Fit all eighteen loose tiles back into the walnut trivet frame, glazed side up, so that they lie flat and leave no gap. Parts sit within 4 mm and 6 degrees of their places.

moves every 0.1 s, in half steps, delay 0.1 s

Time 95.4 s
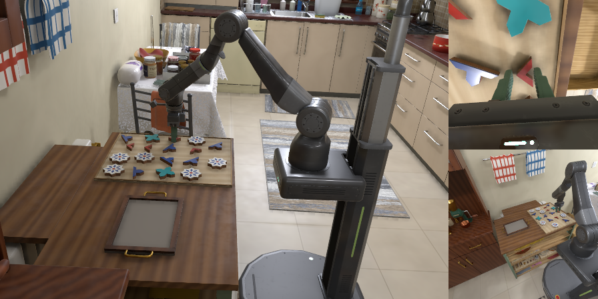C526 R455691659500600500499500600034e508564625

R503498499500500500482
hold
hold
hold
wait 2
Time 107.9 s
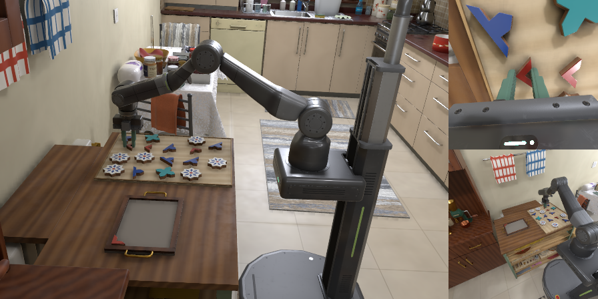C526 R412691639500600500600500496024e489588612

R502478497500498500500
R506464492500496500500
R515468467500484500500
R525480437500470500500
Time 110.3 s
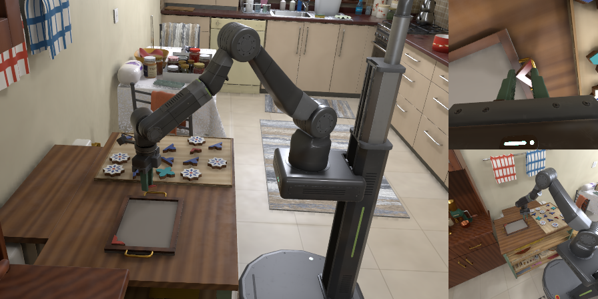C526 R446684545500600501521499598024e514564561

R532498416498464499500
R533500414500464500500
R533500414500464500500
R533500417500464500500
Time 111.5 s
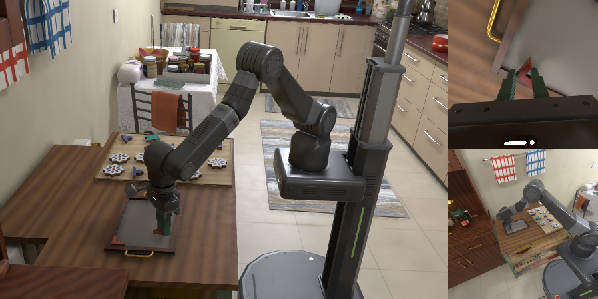C526 R465685490500600500442500582024e527573534

R509500482497480501500
hold
R502498501500500500500
R501498503
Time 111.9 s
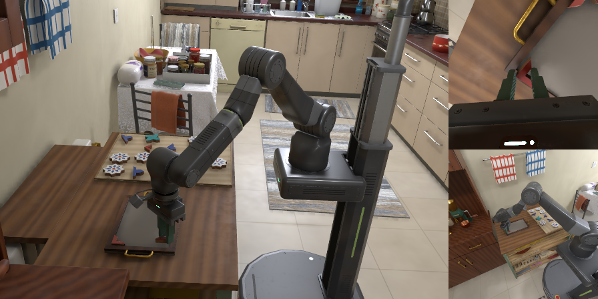C526 R467685487500600499433501574024e527573532

hold
hold
hold
R502508501
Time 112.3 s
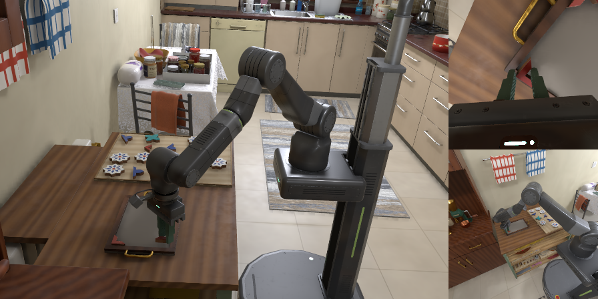C526 R466685487500600500433500574024e527574532

R502516501
R502520501
R502516501
R503510499
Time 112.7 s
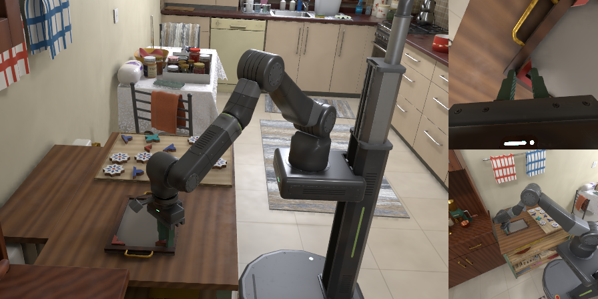C526 R466689486500600500433500574024e526576531

R503504499
R504502501
R504500501
R503500499
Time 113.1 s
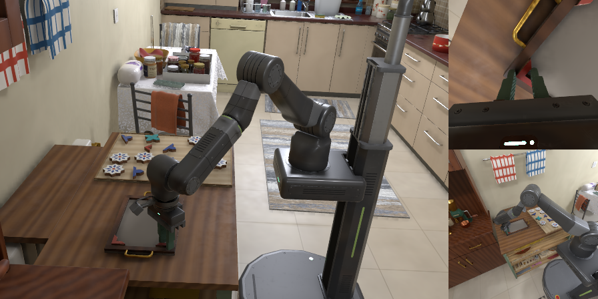C526 R467690486500600500433500574024e526576531

R503500499500500500510
R503500499500500500507
hold
hold
hold
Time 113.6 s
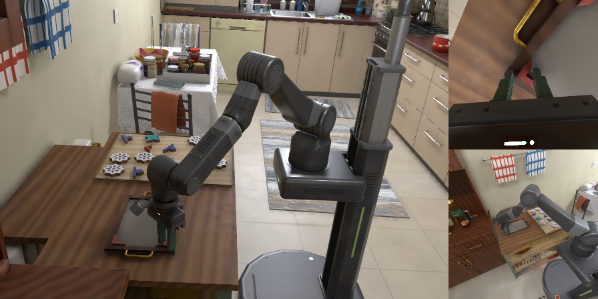C526 R467691486500600500433500574031e526577530

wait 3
R502480504
R501462510500498500503
R491460542499492502500
R483474577499488502500
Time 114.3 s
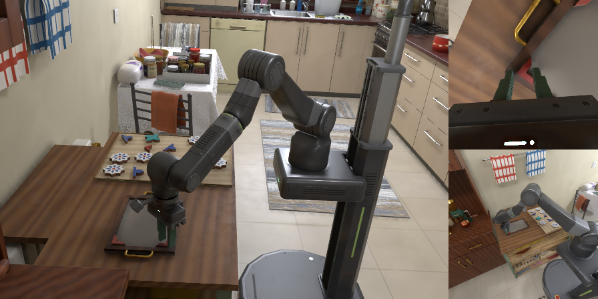C526 R467686487500600500432500573031e527572534

R478484598500486500500
R477488604500486500500
R476492606500486500500
R476494606500486500500
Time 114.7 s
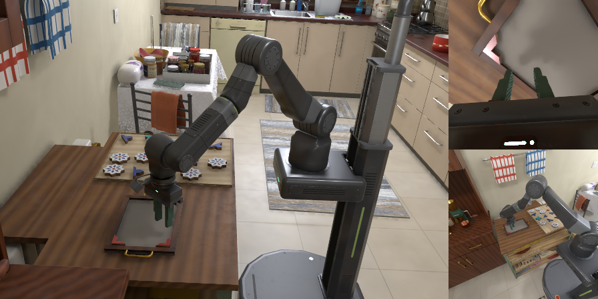C526 R461683508500600499424500565034e524565545

R476494606501484498500
R476494606502484501500
R477496607502486501500
R478496605502486501500
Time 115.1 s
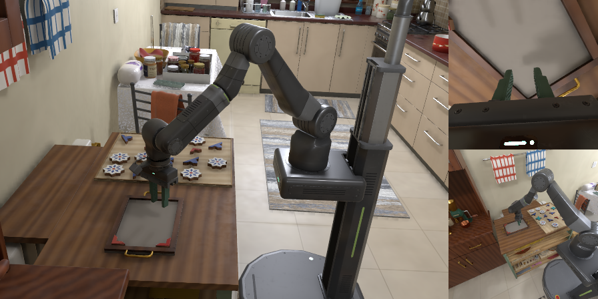C526 R456682531500600500417500556034e520561557

R476496606500486500500
R476498606500486500500
R476498606500486500500
R477498604502486501500
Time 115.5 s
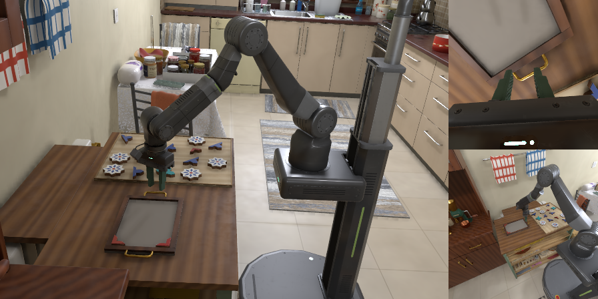C526 R450682554500600499412500547034e515559568

R476496606502486501500
R476498606500486500500
R476500606500486500500
R477500604502486501500
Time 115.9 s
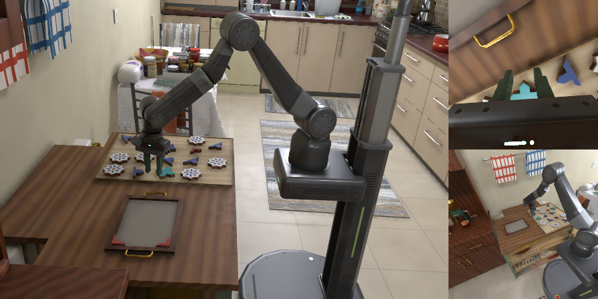C526 R445682576500600499407501537034e511559580

R477500604502484501500
R478502605502484501500
R476502606500486500500
R477502604500486500500
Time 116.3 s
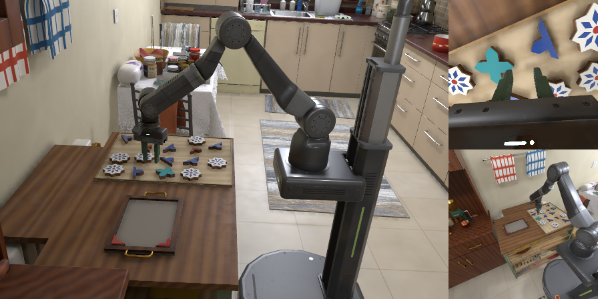C526 R439682599500600500404500526034e507561592

R477504604502486501500
R477504604502486501500
R476506602502486501500
R478508596500486500500
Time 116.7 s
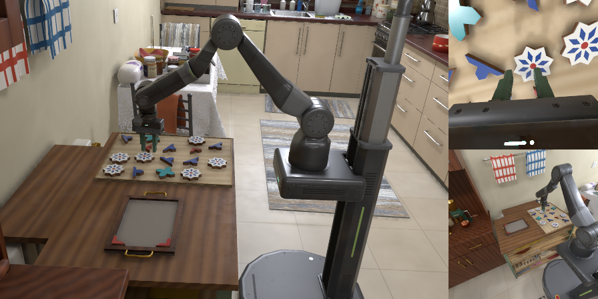C526 R434683622500600500401500516034e502566604

R484512576500486500500
R488512554502486501500
R496508528
hold
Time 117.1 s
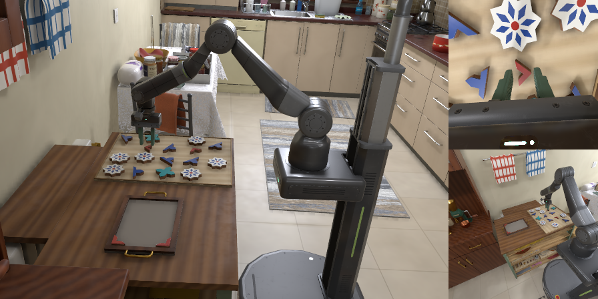C526 R430686637500600500400500506034e499571611

hold
R502498497500500500500
R501500498
R501506498
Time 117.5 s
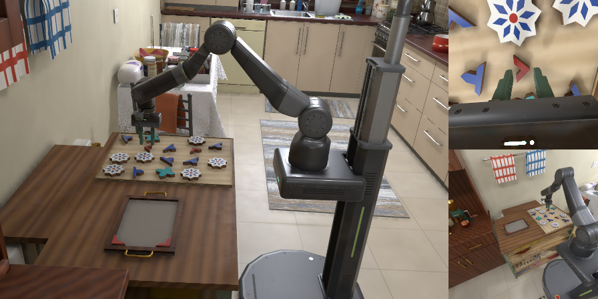C526 R430686637500600500400500506034e499571611

R502512497
R502516497
R501516498
R501510498
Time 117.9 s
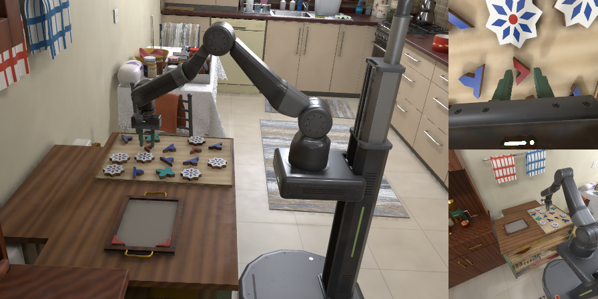C526 R430689637500600500400500506034e498573611

R501506498
R503502499
hold
R502498501500498500482
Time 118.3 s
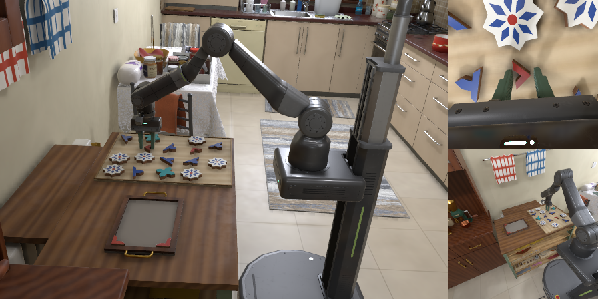C526 R430691637500600500400500506034e497573611

hold
R501498498
hold
hold
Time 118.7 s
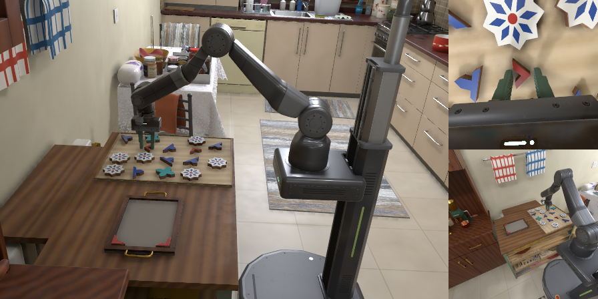C526 R430691637500600500400500505028e497573611

hold
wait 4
R504498498
hold
R501498498
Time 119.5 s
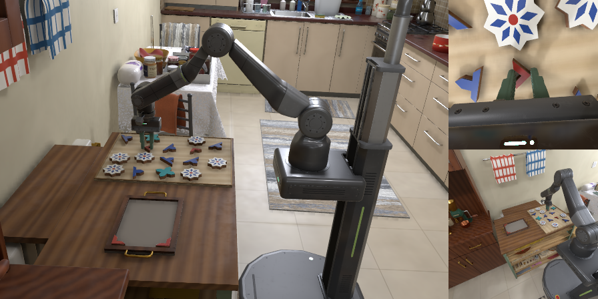C526 R430691636500600500400500505024e497573611

hold
hold
R503480499
R503462492500502500500
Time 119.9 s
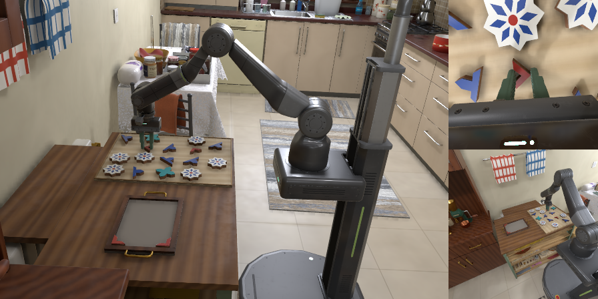C526 R430690636500600500400500505024e498572611

R503464459500510500500
R504478421500518500500
R504488400500522500500
R505492395500522500500
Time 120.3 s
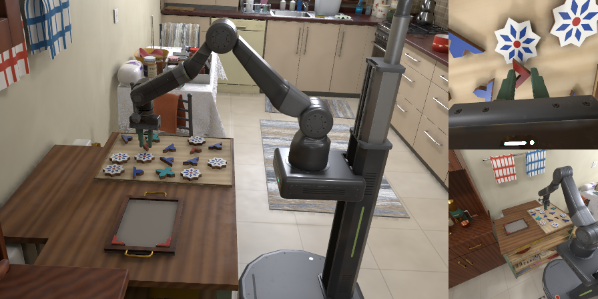C526 R430684622500600500401500516024e501568603

R504494392500520500500
R504496392500520500500
R503496394500522500500
R505496395497522501500
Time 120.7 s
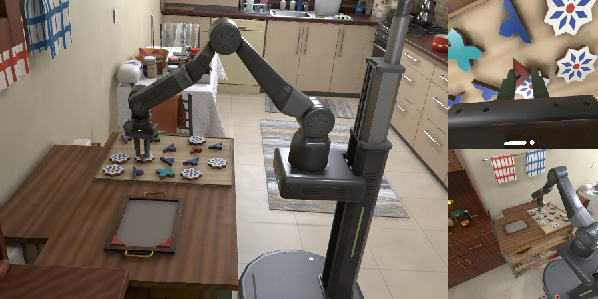C526 R431684599500600501405500532024e502566590

R505498395497520501500
R506498393500520500500
R506500393500520500500
R505500395500522500500
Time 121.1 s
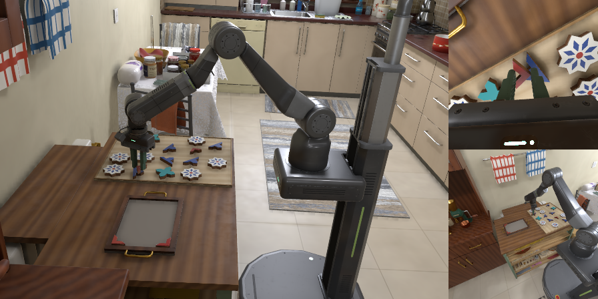C526 R432683576500600501411500546024e504567578

R505500395498522499500
R505502395498520499500
R504502400499520502500
R504502407499522502500
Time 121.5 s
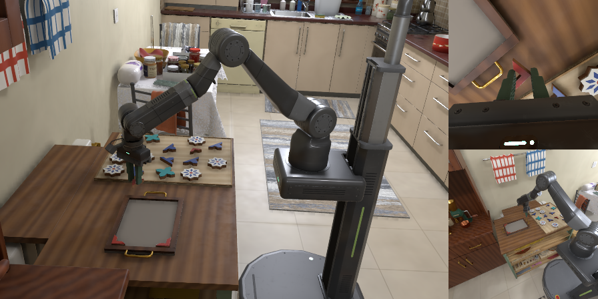C526 R432684553500600500420500560024e506570566

R504504428498522499500
R503508452498520499500
R502504475
hold
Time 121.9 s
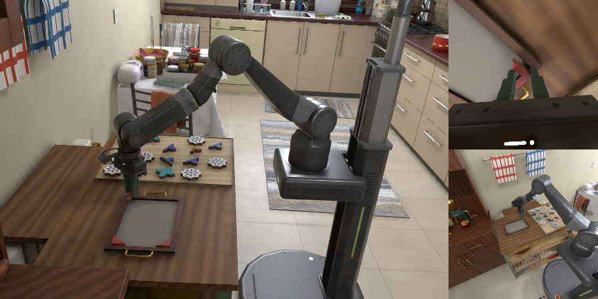C526 R433686541501600500428500570024e506573560

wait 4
R501498503
hold
R502498504500502500500
hold
